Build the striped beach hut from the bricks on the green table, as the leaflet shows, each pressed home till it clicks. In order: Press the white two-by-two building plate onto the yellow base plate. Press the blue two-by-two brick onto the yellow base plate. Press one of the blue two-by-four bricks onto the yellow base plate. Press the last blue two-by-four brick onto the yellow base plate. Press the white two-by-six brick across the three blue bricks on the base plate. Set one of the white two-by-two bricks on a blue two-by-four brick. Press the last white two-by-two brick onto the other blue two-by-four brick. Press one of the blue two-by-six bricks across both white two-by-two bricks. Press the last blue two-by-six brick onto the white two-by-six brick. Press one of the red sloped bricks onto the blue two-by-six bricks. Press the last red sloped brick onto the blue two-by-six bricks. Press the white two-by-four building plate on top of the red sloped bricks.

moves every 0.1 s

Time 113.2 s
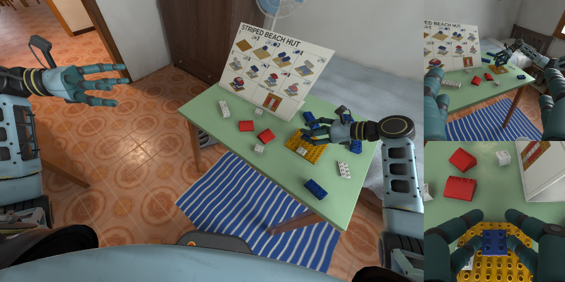C555 R593621342443564551567500574024t519480631i519520631m481522631r481478631e602604243 L441560330598513518520479404112t519566631i519434631m481434631r481566631e395599260

R524513498m500491497
R512510499m500490497
R505505499r500510497
R501502500500501500500
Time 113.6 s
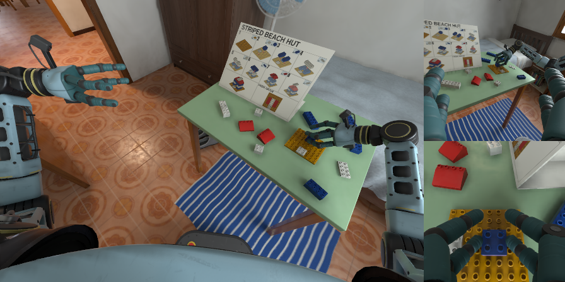C555 R598624342444564553568500573024t519480631i519520631m481521631r481478632e603603243 L441560330598513518520479404112t519566631i519434631m481434631r481566631e395599260

Rr500511497
hold
Rm500489497
R500500499r500512496
R500501498
R499503497500499500500
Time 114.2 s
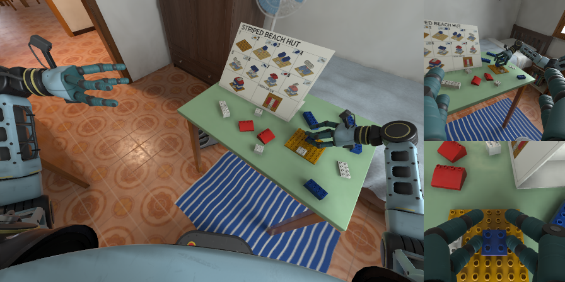C555 R598624342444564553569500572024t519480631i519520631m481521631r481478631e603603242 L441560330598513518520479404112t519566631i519434631m481434631r481566631e395599260

R499503497m500488497r500512496
R499503498
R500503499r500512496
R500503499m500487497r500513496
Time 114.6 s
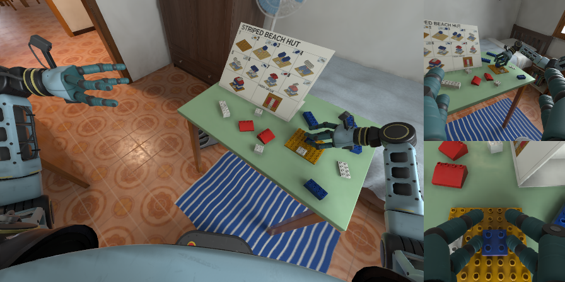C555 R598625342444564552568500573024t519480631i519520631m481522631r481479631e603604242 L441560330598513518520479404112t519566631i519434631m481434631r481566631e395599260

R500503499
R500502499
Rm500486496
hold
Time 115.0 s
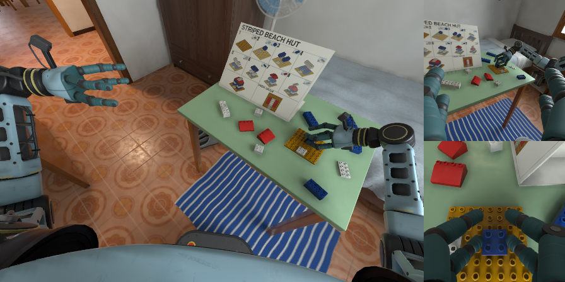C555 R598626342444564552568500573024t519480631i519520631m481522632r481479631e603604242 L441560330598513518520479404112t519566631i519434631m481434631r481566631e396599260

Rr500514496
Rm500485496
Rm500485495
R500501499
R500504500
R499507500m500485495r500515495
R499509500m500485495
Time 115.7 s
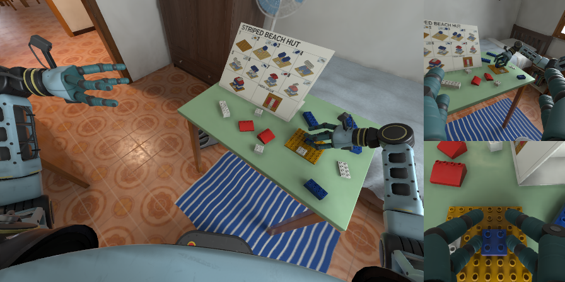C555 R598627342444564553568500573024t519480631i519520631m481521631r481478631e603604243 L441560330598513518520479404112t519566631i519434631m481434631r481566631e396599260

R499510500
Rr500516495
Rm500484495
R500502499
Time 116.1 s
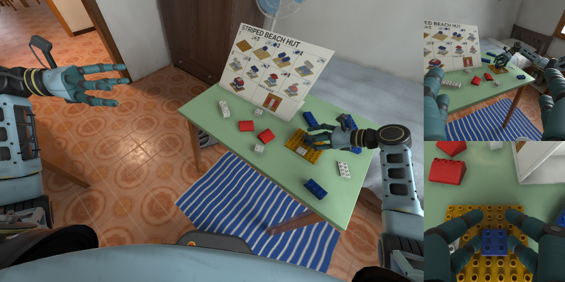C555 R598628343444564553568500573024t519480631i519520631m481521631r481479631e603604243 L441560331598513518520479404112t519566631i519434631m481434631r481566631e396599261

R501500499
R501498498
R500497498r500517495
R500497499500500500500
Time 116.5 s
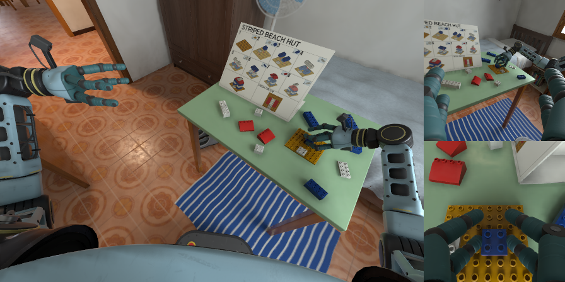C555 R598627342444564552568500573024t519480631i519520631m481521631r481479631e603604242 L441560330598513518520479404112t519566631i519434631m481434631r481566631e396599260

R500498499m500483494
hold
Rr500518494
hold
Rt500494500i500506500m500488495r500512495
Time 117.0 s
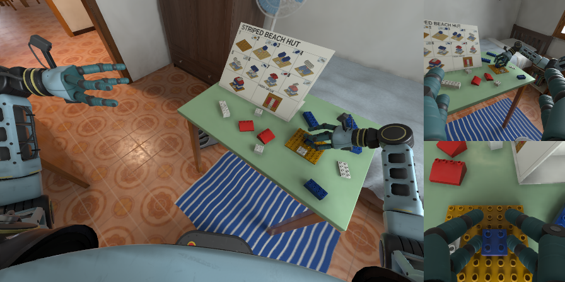C555 R598627342444564552568500573024t519480631i519520631m481521631r481479632e603604242 L441560330598513518520479404112t519566631i519434631m481434631r481566631e395599260

Rt500490500i500510500m500493496r500507496
Rm500495496r500506496
Rm500496497r500504497
Rm500497498r500503498
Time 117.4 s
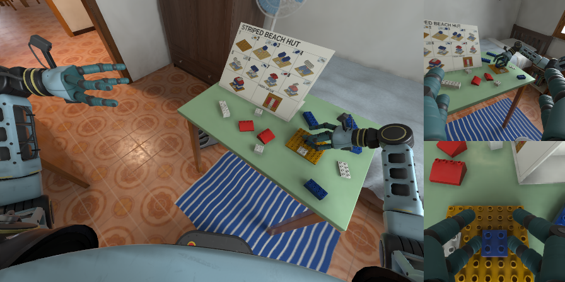C555 R598627342444564552568500573043t519470631i519529631m481522629r481478630e602604242 L441560330598513518520479404112t519566631i519434631m481434631r481566631e395599260

Rm500498499r500502498
Rm500500499r500500499
Rm500501500r500499500
Rm500502501r500498501
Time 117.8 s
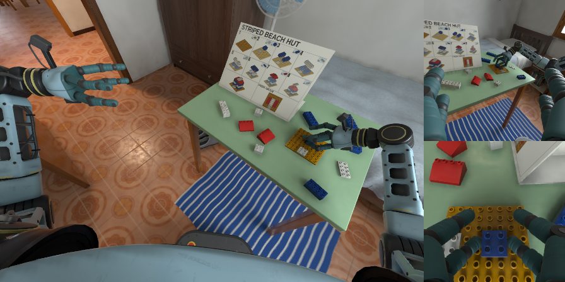C555 R598627342444564552568500573043t519470631i519530631m481523629r481477629e602604242 L441560330598513518520479404112t519566631i519434631m481434631r481566631e395599260

Rm500503501r500497501
Rm500504501r500495501
Rm500505501r500495501
Rm500504501r500496501
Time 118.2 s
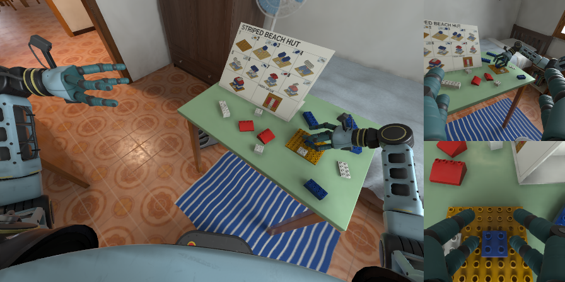C555 R598627342444564552568500573043t519470631i519530631m481528630r481472630e603604242 L441560330598513518520479404112t519566631i519434631m481434631r481566631e395599260

hold
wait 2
R502494499500501500500t500496500i500504500m500505500r500495500
R504487498500504500500
R509475497500508500500
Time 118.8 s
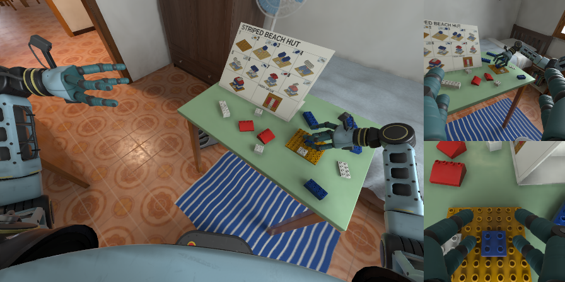C555 R598625342445564553569500572048t519467631i519532631m481532631r481468631e603604242 L441560330598513518520479404112t519566631i519434631m481434631r481566631e395599260

R513465496500512500500i500502500
R519455496500515500500
R522451495500518500500
R525452494501520500500
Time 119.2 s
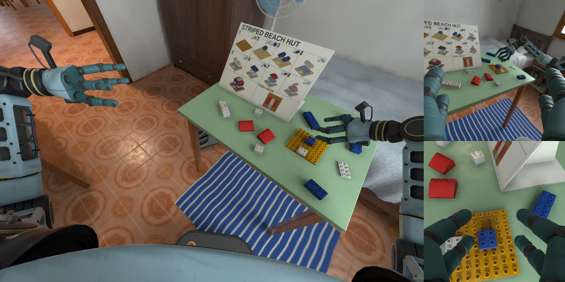C555 R603614341453565560579500562051t519466631i519533631m481534631r481466631e606602239 L441560330598513518520479404112t519566631i519434631m481434631r481566631e395599260

R526456494501522500500
R526462494501522500500
R526469494500522500500
R526476494500522500500
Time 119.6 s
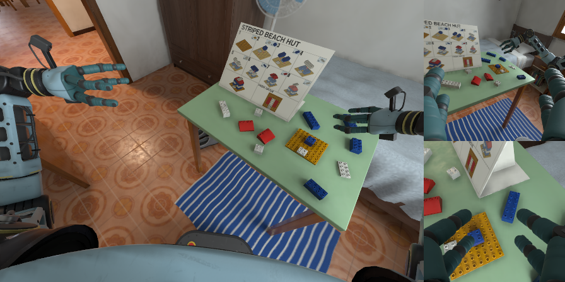C555 R613599339470564570592500540051t519466631i519534631m481534631r481466631e609600236 L441560330598513518520479404112t519566631i519434631m481434631r481566631e395599260

R527482494500522500500
R527490494500522500500
R527496494500523499500
R526504493500523499500
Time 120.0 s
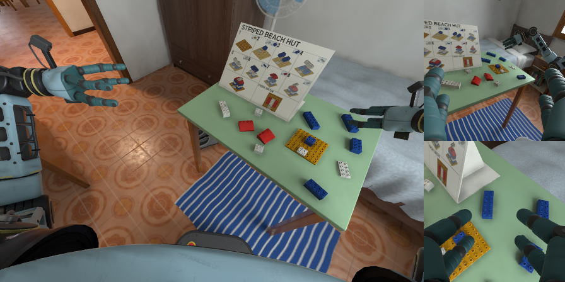C555 R622594338489564576599500514051t519466631i519534631m481534631r481466631e610599234 L441560330598513518520479404112t519566631i519434631m481434631r481566631e395599260

R526510493501523499500
R526518493500522500500
R527525494500522499500
R526533494500522499500
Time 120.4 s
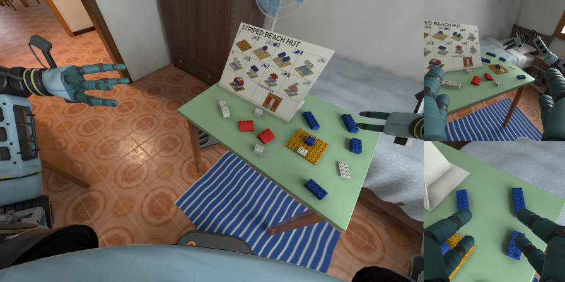C555 R633599336512564576599500484051t519466631i519534631m481534631r481466631e607602231 L441560330598513518520479404112t519566631i519434631m481434631r481566631e395599260

R526539494500522499500
R523542494500520500500
R520541494500518500500
R515534495500514499500
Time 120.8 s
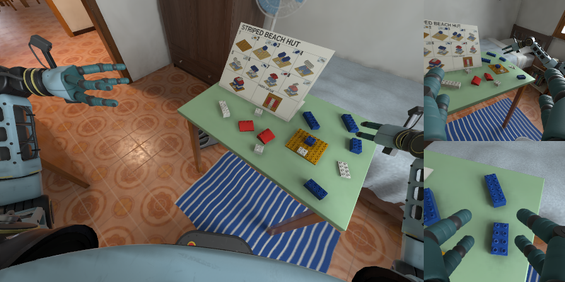C555 R642611334528564571593500463051t519466631i519534631m481534631r481466631e601607229 L441560330598513518520479404112t519566631i519434631m481434631r481566631e395599260

R510524496499509499500
R505513498499505499500
hold
hold
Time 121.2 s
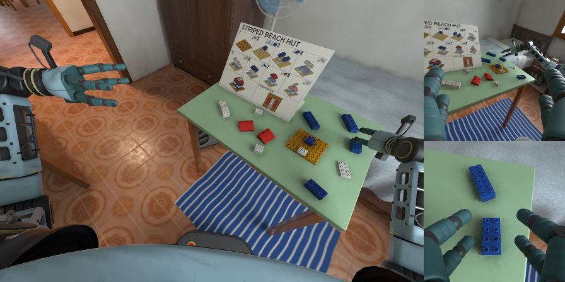C555 R645619333536564567588499453051t519466631i519534631m481534631r481466631e599609229 L441560330598513518520479404112t519566631i519434631m481434631r481566631e395599260

hold
R499503500
R499508501
R498515501501499500500
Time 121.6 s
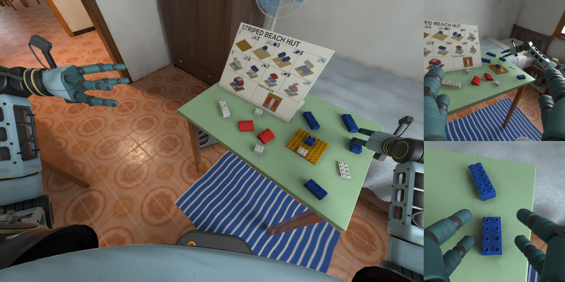C555 R645621334536564567588499453051t519466631i519534631m481534631r481466631e598610229 L441560330598513518520479404112t519566631i519434631m481434631r481566631e395599260

R498519501
R498520501501499501500
R499519500
R499514500
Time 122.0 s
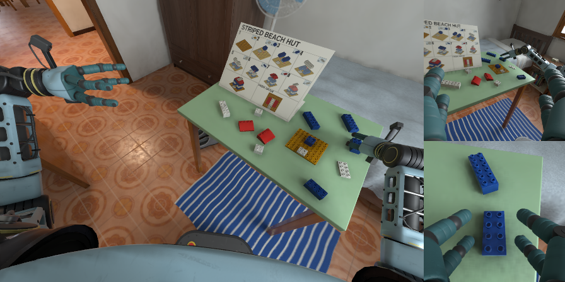C555 R644627334535564568589500454051t519466631i519534631m481534631r481466631e596611229 L441560330598513518520479404112t519566631i519434631m481434631r481566631e395599260

R500509499
hold
hold
hold
Rt500506500i500494500m500494500r500506500
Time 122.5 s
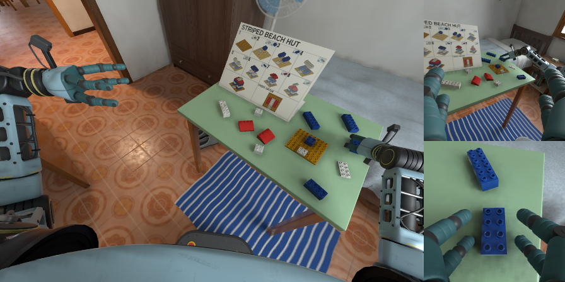C555 R644629334535564568589500454051t519466631i519534631m481534631r481466631e595611228 L441560330598513518520479404112t519566631i519434631m481434631r481566631e395599260

Rt500512500i500488500m500488500r500512500
Rt500512500i500488500m500488500r500512500
Rt500503499i500494499m500495499r500505499
Rt500510497i500483495m500484496r500516496
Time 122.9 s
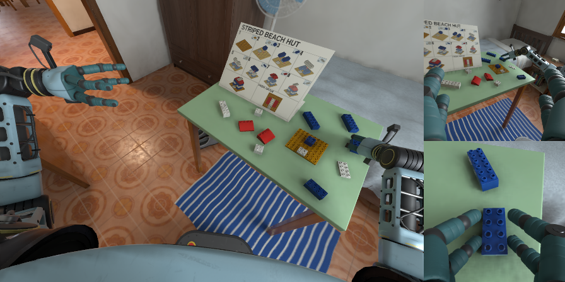C555 R644629334535564568589500454029t519477631i519522631m481523631r481477631e595611228 L441560330598513518520479404112t519566631i519434631m481434631r481566631e395599260

Rt500503499i500495498m500496499r500504499
Rt500510498i500486496m500486496r500514496
Rt500513496i500482493m500476491r500524491
Rt500511496i500485493m500478491r500522491
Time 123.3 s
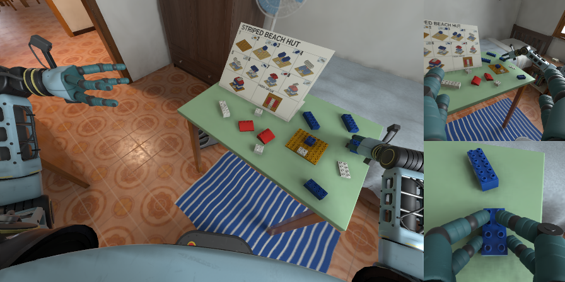C555 R644629334535564568589500454000t519490627i519505625m481521630r481479630e595611228 L441560330598513518520479404112t519566631i519434631m481434631r481566631e395599260

R499496500t500491503i500512504m500500501r500500501
R498492499
R492484498500502500500
R484478497500503500500r500502500e498501500
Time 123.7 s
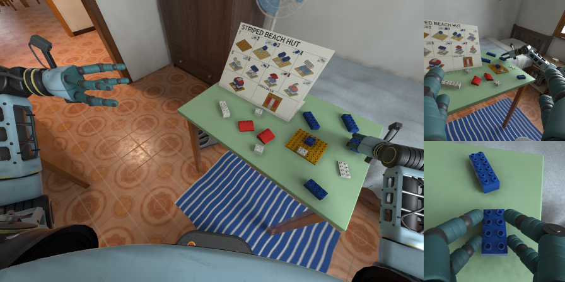C555 R643626334536564568588500453023t519479631i519519630m481523632r481477632e595611228 L441560330598513518520479404112t519566631i519434631m481434631r481566631e395599260

R469474496500506500500t500499500m500498500e491505501
R456475495500508500500m500497500r500503500e485508502
R444481493500511500500e476513503
R438488492500512500500
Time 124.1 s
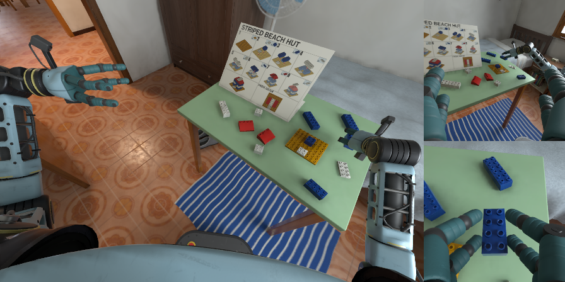C555 R628618332542564564583500445025t519479631i519520631m481523632r481477632e591614229 L441560330598513518520479404112t519566631i519434631m481434631r481566631e396599260

R436498492500513500500m500496499r500504499
R438506492500512500500
R448514493500510500500e468510499
R459517495500508500500e475507496
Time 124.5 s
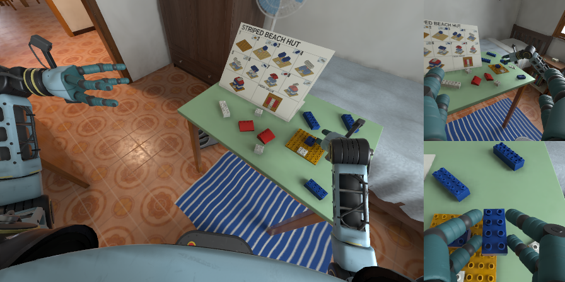C555 R609620329551564558575500434025t519479631i519520631m481522632r481478632e579619229 L441560330598513518520479404112t519566631i519434631m481434631r481566631e396599260

R474517496500505500500m500496498r500504498e484504496
R486513498m500495498r500505498
hold
R499503499
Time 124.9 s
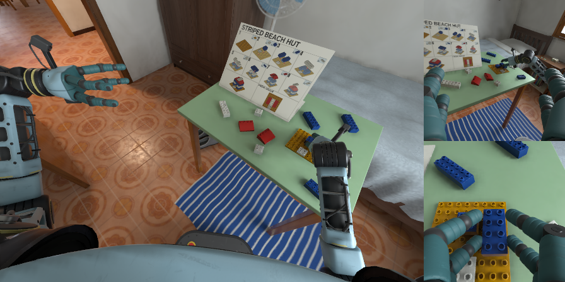C555 R603624329553564556573500431025t519479631i519520631m481522631r481478631e575620228 L441560330598513518520479404112t519566631i519434631m481434631r481566631e396599260

R500501499
hold
R500500499m500495498r500506498
Rm500494498
hold
R499500501500501500500r500506499
R497501502
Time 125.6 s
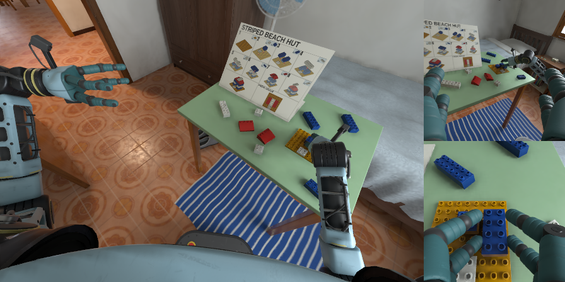C555 R603625329553564556573500431025t519479631i519520631m481522631r481478631e574620228 L441560330598513518520479404112t519566631i519434631m481434631r481566631e396599260

R495502504m500493499
R495502504
hold
R499501501r500507498
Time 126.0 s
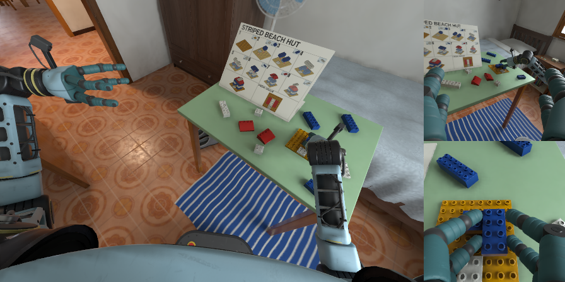C555 R602625330553564555572500431025t519479631i519520631m481522631r481478631e573620229 L441560330598513518520479404112t519566631i519434631m481434631r481566631e396599260

R500502499
R500503499m500493498
R500504499
hold
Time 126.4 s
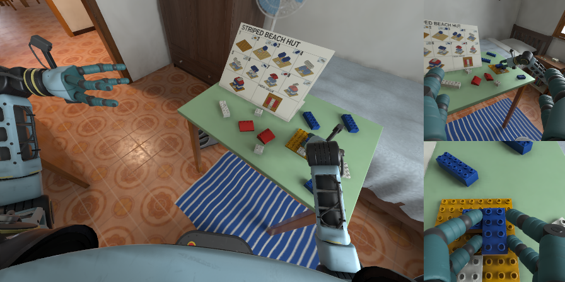C555 R601627330553564555572500431025t519479631i519520631m481522631r481478631e573620229 L441560330598513518520479404112t519566631i519434631m481434631r481566631e396599260

R500502499m500492498r500508498
hold
hold
Rt500492500i500509500m500502499r500499499
Rm500503498r500497499
